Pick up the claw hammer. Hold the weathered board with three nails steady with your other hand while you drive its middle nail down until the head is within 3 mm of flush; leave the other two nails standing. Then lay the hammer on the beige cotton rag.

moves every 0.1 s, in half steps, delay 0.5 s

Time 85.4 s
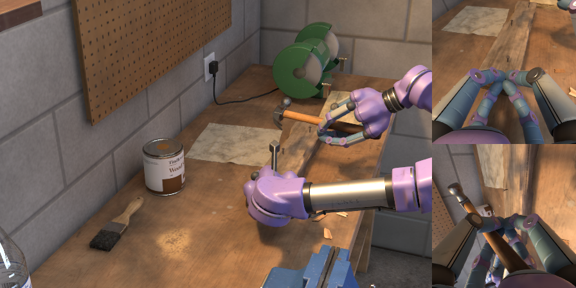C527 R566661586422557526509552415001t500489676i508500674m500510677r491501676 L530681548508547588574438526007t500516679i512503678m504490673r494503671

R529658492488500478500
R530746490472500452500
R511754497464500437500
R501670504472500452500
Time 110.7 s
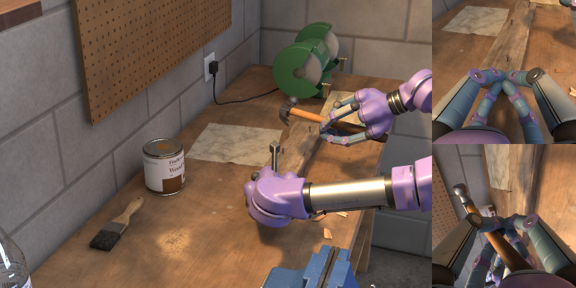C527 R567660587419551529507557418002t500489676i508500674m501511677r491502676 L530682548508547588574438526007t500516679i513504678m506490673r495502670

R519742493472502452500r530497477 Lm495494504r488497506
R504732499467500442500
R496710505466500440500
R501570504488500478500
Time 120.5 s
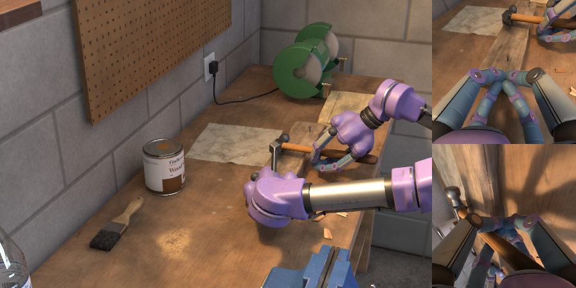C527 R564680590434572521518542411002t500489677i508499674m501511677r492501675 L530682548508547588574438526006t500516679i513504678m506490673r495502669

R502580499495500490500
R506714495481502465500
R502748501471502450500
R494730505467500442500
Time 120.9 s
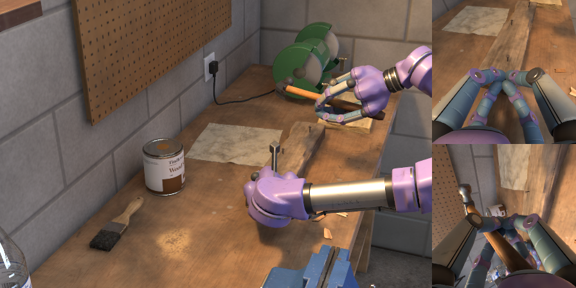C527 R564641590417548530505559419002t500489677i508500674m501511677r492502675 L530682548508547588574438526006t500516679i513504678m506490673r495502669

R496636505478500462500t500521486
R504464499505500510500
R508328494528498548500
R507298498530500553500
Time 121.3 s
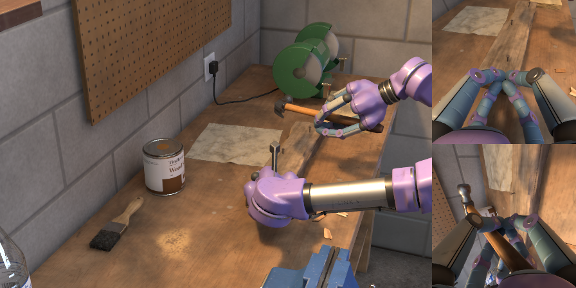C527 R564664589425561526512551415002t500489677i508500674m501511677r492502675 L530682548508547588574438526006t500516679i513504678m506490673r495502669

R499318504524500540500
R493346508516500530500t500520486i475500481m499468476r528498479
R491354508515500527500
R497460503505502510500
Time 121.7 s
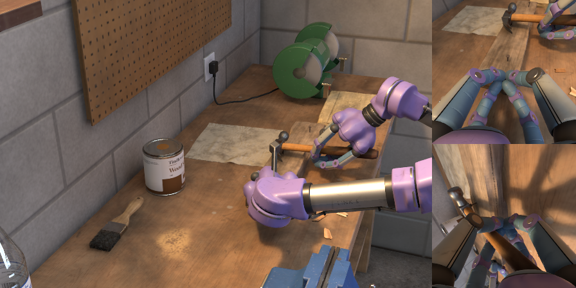C527 R565677590433571521518543412002t500489677i508500674m501511677r492502675 L530682548508547588574438526006t500516679i513504678m506490673r495502669

R506628495491502483500
R507736498477500458500
R502744501470500447500
R494722507467500442500r528497479
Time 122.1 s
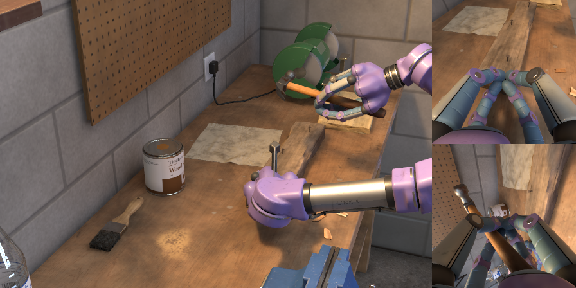C527 R564639590416546530504559419002t500489677i508500674m501511677r492502675 L530682548508547588574438526006t500516679i513504678m506490673r495502669

R497588503487500475500
R506412500514500523500r527499479
R511304493530498553500i475501482m498469477 Li498499499
R503304497527500550500
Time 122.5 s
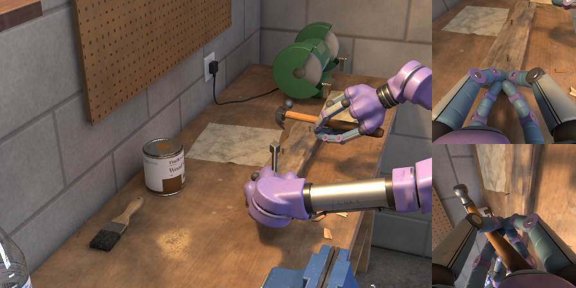C527 R564667590427563525513549414003t500489677i508500674m501511677r492502675 L530682548508547588574438526006t500516679i513504678m506490673r495502669

R497328503520500537500
R491348508517500528500
R493372508514500523500
R499510502501500502500
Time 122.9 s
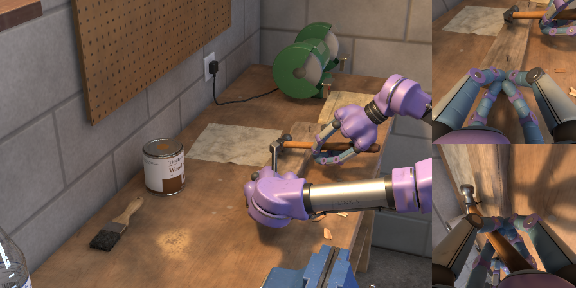C527 R565674590430568522516545412003t500489677i508500674m502511677r492502675 L530682548508547588574438526006t500516679i513504678m506490673r495502669

R507670496487502475500t500519487
R507746498474502455500
R498738499468500445500
R494694507470500447500i476500482
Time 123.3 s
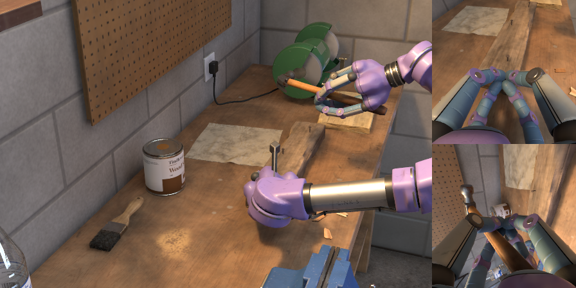C527 R563637590416545530503560420003t500489677i508500674m501511677r492502675 L530682548508547588574438526006t500516679i513504678m506490673r495502669

R499534502495500490500r527498480
R507370498521498535500
R510312495529498550500
R504378499519500535500
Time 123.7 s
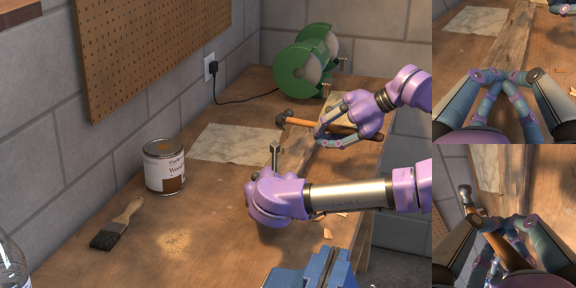C527 R565671590429566524515547413002t500489677i508500674m501511677r492502675 L530682548508547588574438526006t500516679i513504678m506490673r495502669

R502460501
hold
hold
hold
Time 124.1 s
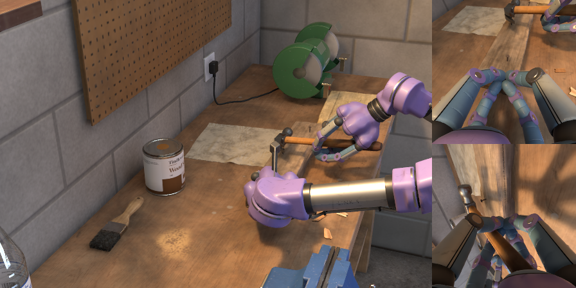C527 R565670589428565523515547413003t500489677i508500674m501511677r492502676 L530682548508547588574438526006t500516679i513504678m506490673r495502669

hold
hold
hold
hold
hold
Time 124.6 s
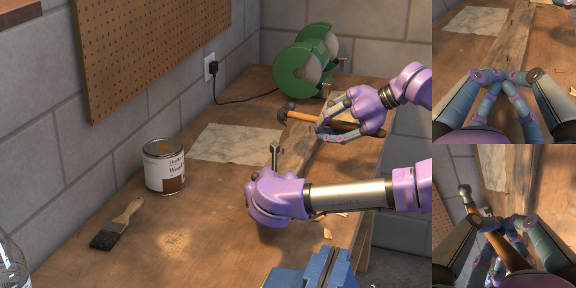C527 R565661589423558526510553416003t500489677i508500674m501511677r492502675 L530682548508547588574438526006t500516679i513504678m506490673r495502669

hold
hold
Lr489497507
hold
hold
hold
hold
Rr527497480
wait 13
Rr527496479
hold
hold
hold
hold
Rr528496479
hold
hold
R473440515510500515500
R443384529517500528500
R431360536519500533500
R443388531516500530500
R489518507503500505500
R538662484489500480500
R563758469474502453500
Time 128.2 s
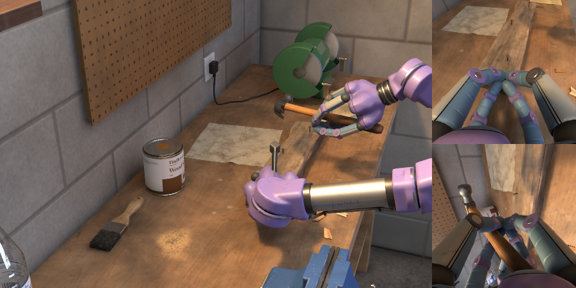C527 R561652591419551528507556418003t500489677i508500674m501511677r492502675 L530682548508547588574438526006t500516679i513504678m506490673r495502669

R572790463462502432500
R537646480478500462500
R479400515515498527500
R446274528532498555500r527499480
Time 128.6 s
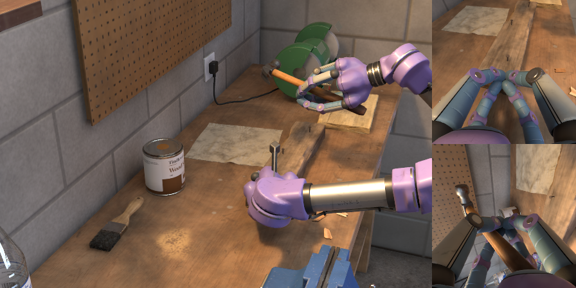C527 R554645595415543531502561420002t500489677i508499674m501511677r492501675 L530682548508547588574438526006t500516679i513504678m506490673r495502669

R448288526528500546500
R458338523518502530500
R460352522515500527500
R488452507507500512500
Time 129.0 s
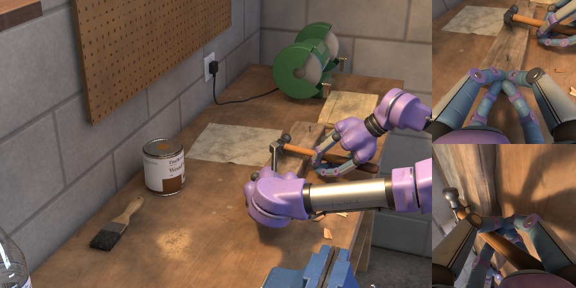C527 R564684590431568522516545412002t500489677i508499674m501511677r492501675 L530682548508547588574438526006t500516679i513504678m506490673r495502669

R529608486492500485500
R559728471478500462500
R568782466466500440500
R557726471469500443500
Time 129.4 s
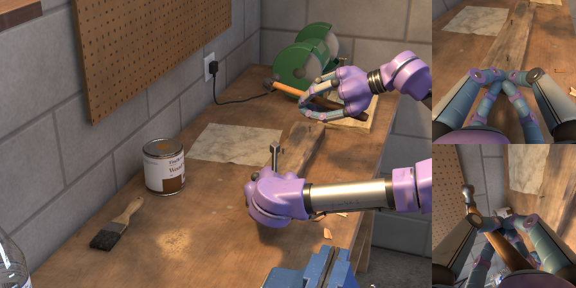C527 R554645595415543531502561420003t500489677i508499674m501511677r492502675 L530682548508547588574438526006t500516679i513504678m506490673r495502669

R502500499500500500500
R455306524527500550500
R446272528530500553500
R455318524522500538500
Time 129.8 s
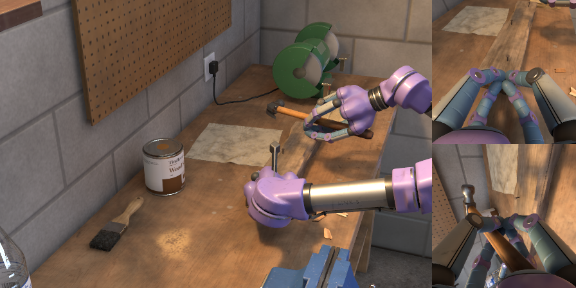C527 R560668592423557527510553416003t500489677i508499674m501511677r492502675 L530682548508547588574438526006t500516679i513504678m506490673r495502669

R460348522517500528500
R473396515511500520500r527498480
R512542495497500495500
R549684477485502473500
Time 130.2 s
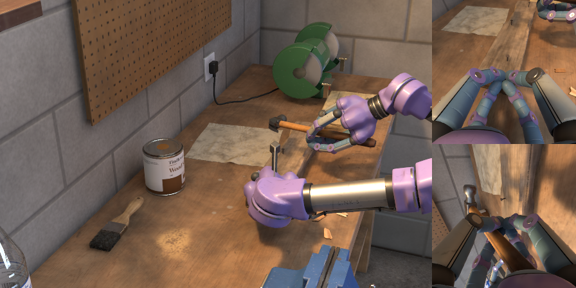C527 R558662593420553528508555417003t500489677i508499674m501511677r492502676 L530682548508547588574438526006t500516679i513504678m506490673r495502669

R567766465472502448500
R567778464462500432500m499469477
R524600488485498475500
R469360520520498537500
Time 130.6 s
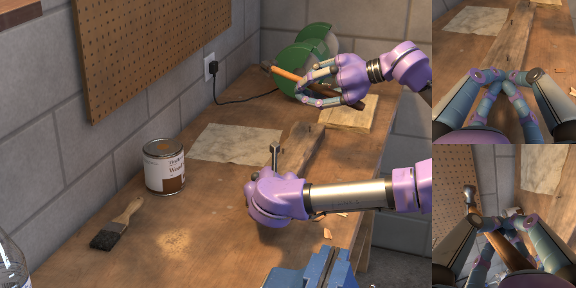C527 R552636596413538532499563422003t500489677i508499674m501511677r492502676 L530682548508547588574438526006t500516679i513504678m506490673r495502669

R446266528532500555500
R451298525525500543500
R458342523518500530500
R463360520515500527500
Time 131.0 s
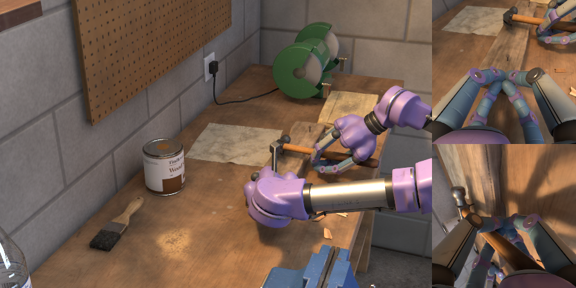C527 R565690589435573521518542411003t500489677i508499674m502511677r492501675 L530682548508547588574438526006t500516679i513505678m506491673r495502669

R495480503504502507500
R537636482489502480500
R563744471475500457500
R572786463462500437500
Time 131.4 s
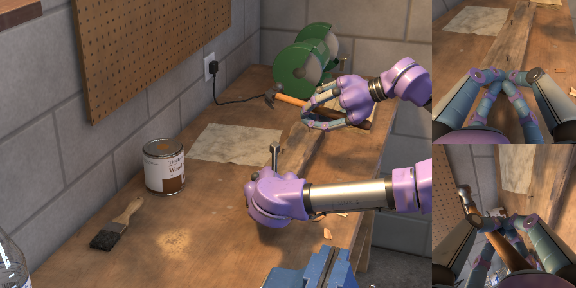C527 R555648595416545530503560420003t500489677i508500674m502511678r492502676 L530682548508547588574438526006t500516679i513505678m506490673r495502669

R547688476472500452500
R488450507509500513500
R458318523528498548500 Lr489496507
R471364514521498535500
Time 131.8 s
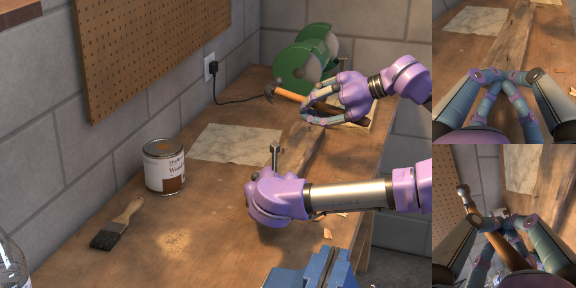C527 R557656594418549530505558419003t500489677i508500674m502511678r492502676 L530682548508547588574438526006t500516679i513505678m506490673r495502669

R494460507m498469477
R499496502
hold
hold
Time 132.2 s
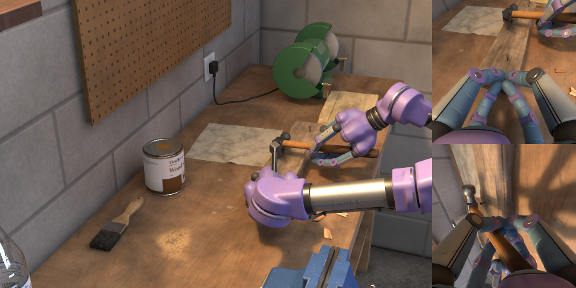C527 R561673591425561526512551415003t500489677i508500674m502511678r492502676 L530682548508547588574438526006t500516679i513505678m506490673r495502669

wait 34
R476434512505500510500
R453370524509500517500
R445340530513500520500 Lm494494503
R457370525509502517500
R499500502498502499500
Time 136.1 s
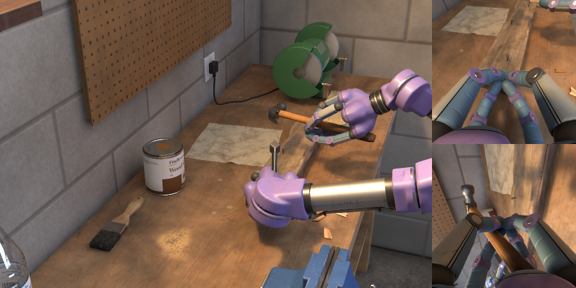C527 R559663593420552528507556418003t500489677i508500674m502511678r492502676 L530682548508547588574438526006t500516679i513505678m506490673r495502669

R547644476488500478500
R576738460477500458500r527499480
R589778453464500437500
R560686468472500452500
